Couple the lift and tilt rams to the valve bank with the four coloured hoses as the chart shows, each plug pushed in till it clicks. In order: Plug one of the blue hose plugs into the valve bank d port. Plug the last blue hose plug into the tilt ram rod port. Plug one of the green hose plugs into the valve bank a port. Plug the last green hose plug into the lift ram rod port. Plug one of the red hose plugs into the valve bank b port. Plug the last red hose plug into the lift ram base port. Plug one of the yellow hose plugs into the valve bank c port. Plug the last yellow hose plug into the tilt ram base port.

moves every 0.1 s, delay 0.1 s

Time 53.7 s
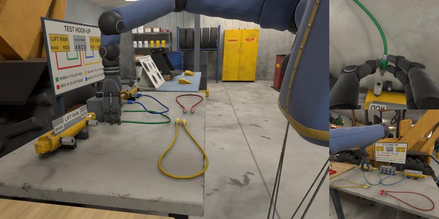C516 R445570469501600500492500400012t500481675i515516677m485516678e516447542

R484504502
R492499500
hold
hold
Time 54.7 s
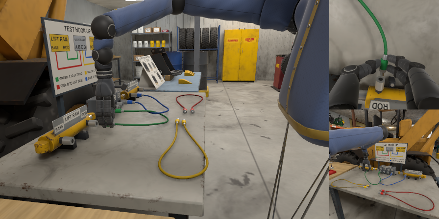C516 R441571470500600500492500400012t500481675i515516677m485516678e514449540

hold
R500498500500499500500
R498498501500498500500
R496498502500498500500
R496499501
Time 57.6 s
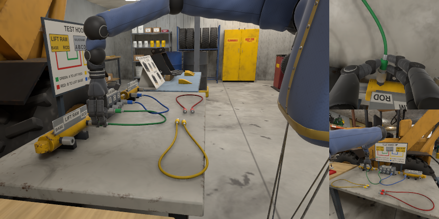C516 R433571472500600500494500400012t500481675i515516677m485516678e512449537

R503499498t500518493i500487495m500485495
R502499498t500499500i500499500m500499500
R501498498t500499500i500501500m500501500
R502497498t500498500i500503500m500503500
R503489499t500497499i500504499m500504499
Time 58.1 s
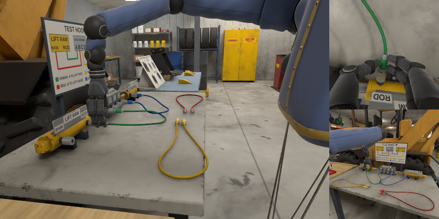C516 R434571471500600500494500400017t500479676i515518678m485518678e512449537

R506479500500499501500
R514469506501498503500t500498500i500504500m500504500e515481516
R525465513501496506500t500499501i500503501e526476529
R533471522502492513500t500499501i500503501m500503501e540478546
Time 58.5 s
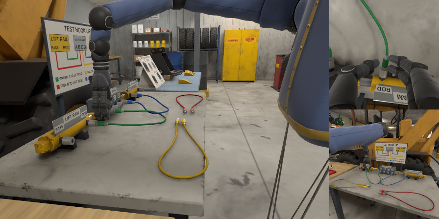C516 R440559475495600500497500400023t500476676i515522677m485522678e520440545

R539483529503489518500t500499501e549487555
R542492532506485521500m500501500e553493556
R541497531509481522500t500499500e551499550
R541499531513479521500e548503543
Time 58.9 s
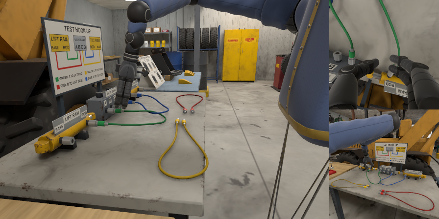C516 R454555487468595504515509402026t500475677i515524678m485524678e536435563

R541500531516479518500e545507538
R543500534519479513500e543506533
R546500538522478506500
R547499539522477498500
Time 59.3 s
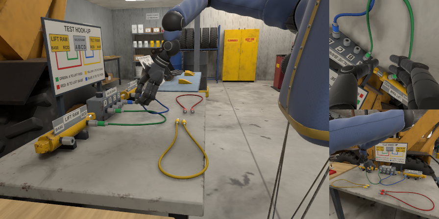C516 R472555503444582512540539417027t500474676i515524678m485524678e556436580

R546499540520477490500e547500525
R543499539517478484500e547501523
R540498536513479479500e546513524
R538499535508479475500
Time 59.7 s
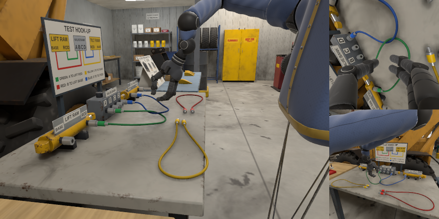C516 R494555523455588516575547454027t500474676i515524678m485524678e582438595

R537499536504479473500
R538502537499479474500
R540507539495480475500e540510514
R539513537494485480500
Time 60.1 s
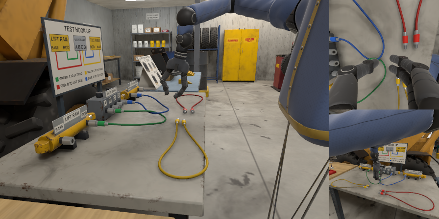C516 R509557538482598509596520480027t500474676i515524678m485524678e596441601

R533519531495491486500
R525521523496495491500
R516518514498498495500
R509511506
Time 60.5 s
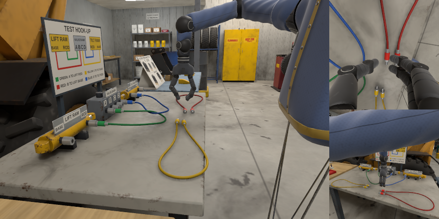C516 R522566550499600500600501493027t500474676i515524678m485524678e609448605

R503503501
hold
hold
R501503498t500499500i500501500m500501500
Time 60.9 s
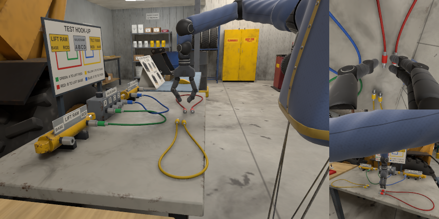C516 R524568551500600500600500493027t500474676i515524678m485524678e610450606

R501508497
R501514496
R501519495500501500500e494505500
R502520496
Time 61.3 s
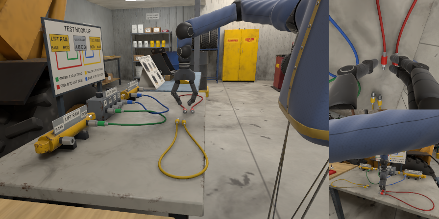C516 R524575550501600500600499493029t500473676i515525678m485525678e607452606

R502518497
R502514498
R501508499
R501503499
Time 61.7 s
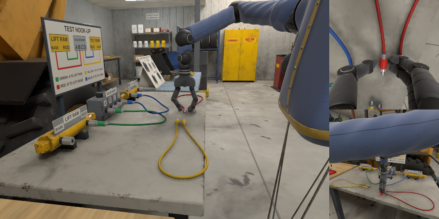C516 R524581550501600500600499492028t500473676i515525678m485524678e605454606

R500500498
hold
hold
Rt500503500i500496500m500496500
Rt500504500i500495500
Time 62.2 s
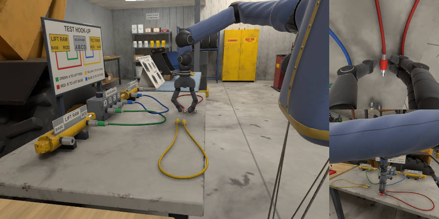C516 R524582550500600500600500492028t500474676i515525678m485524678e605455606

Rm500495500
Rt500504500i500495500m500495500
Rt500504500i500495500m500496500
Ri500495500m500495500
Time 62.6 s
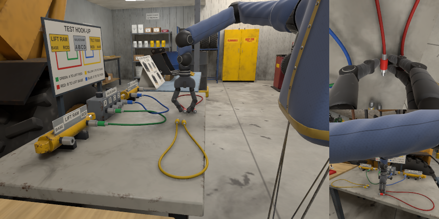C516 R524582550500600500600500492019t500478676i515520678m485520678e605455606

R501499499t500499500i500495500m500501500
Rt500512495i500491496m500490496
Rt500526488i500482491m500480491
Rt500531484i500478489m500477489
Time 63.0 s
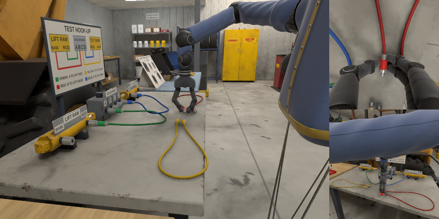C516 R524582550500600500600500492016t500479676i515516678m485518678e605455606

Rt500525489i500483493m500482493
Ri500482493m500481493
Rt500525488i500482492m500481492
Ri500481491m500480491
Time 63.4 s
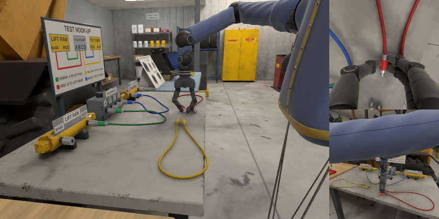C516 R524582550500600500600500492012t500481675i515515677m485517677e605455606

Rt500526487i500480491m500479491
R500497499t500527487i500479491m500478491
R500491499t500528486
R499483498i500478490m500477490
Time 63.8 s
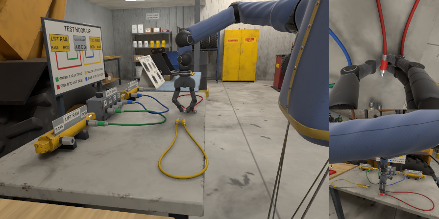C516 R524580550500600500600500492012t500481675i515515677m485516677e606454606

R497473497500503501500t500529486
R493466496500506500500t500529485e502487498
R485462494500513500500t500530484i500477489m500476489e493482495
R477462492501520499500t500533482i500474487m500473487e483480493
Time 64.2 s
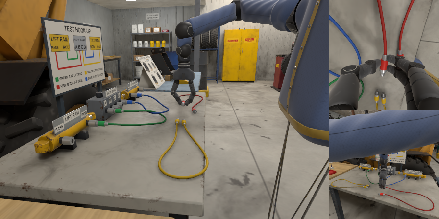C516 R521569549499600500599501485012t500481675i515515677m485516677e607451605

R471471490501524499500e474484491
R467481489500525500500e471488490
R466491489500526500500i500475488e469492490
R466495488500527500500e467495489
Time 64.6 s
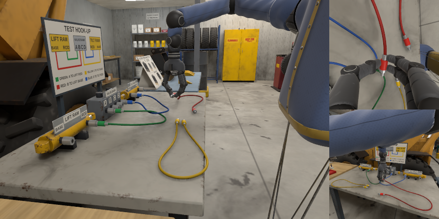C516 R506558544500600500584500446012t500481675i515515677m485516677e593442600

R466497488500526500500e466497488
R465498488500526500500
R464498488501527501500
R465499488501527501500
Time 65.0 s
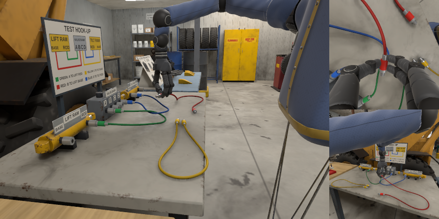C516 R493558540501600500560499420012t500481675i515515677m485516677e581440595

R465499488500526501500e471501487
R465501488500526501500
R465503489501526501500
R463508489501526501500
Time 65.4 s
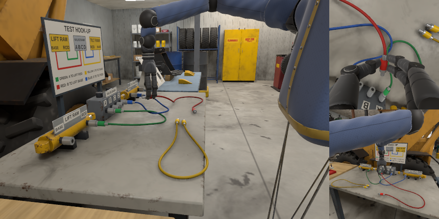C516 R477559535500600500523500403012t500481675i515515677m485516677e567441588

R461516491500522501500
R463523494500517500500e467517483
R468522497501510501500e471516484
R472517498501504501500e478512487
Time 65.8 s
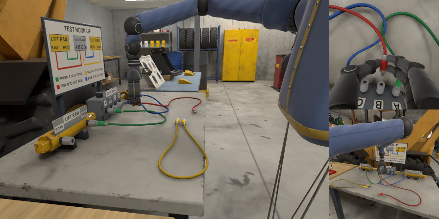C516 R458568532501600500492500400012t500481675i515515677m485516677e549447579

R479510500
R486502501
R494499501
hold
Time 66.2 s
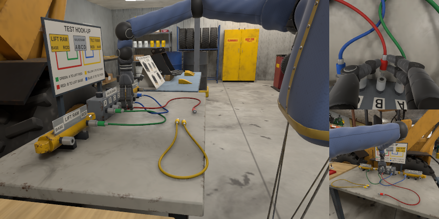C516 R451571532501600500491500400012t500481675i515515677m485516677e544449575

R501499499500500501500
hold
hold
hold
R500498498
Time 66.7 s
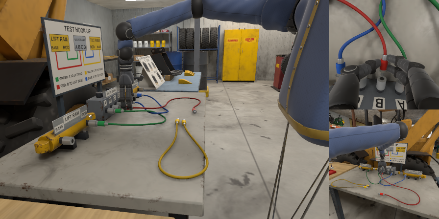C516 R451571532500600500491500400012t500481675i515515677m485516677e544450575

R498498498
R497498499500501500500
R496498499
R496498499500501500500
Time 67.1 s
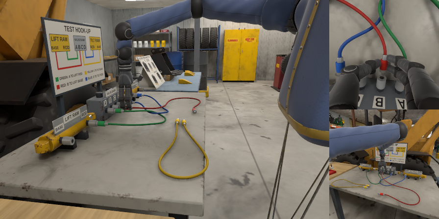C516 R449571532500600500490500400012t500481675i515515677m485516677e543450575

R496498499
R496498500
R496498500
R496498499
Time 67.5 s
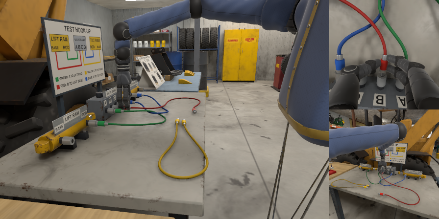C516 R448571533500600500490500401012t500481675i515515677m485516677e542450574

R496498499
R496498500
hold
hold
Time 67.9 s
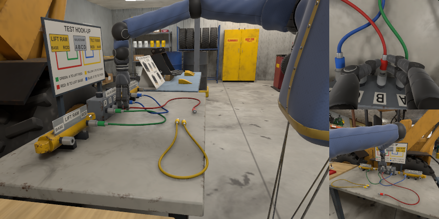C516 R446571533500600500490500401012t500481675i515515677m485516677e541450573

hold
hold
R497498499
R494498500
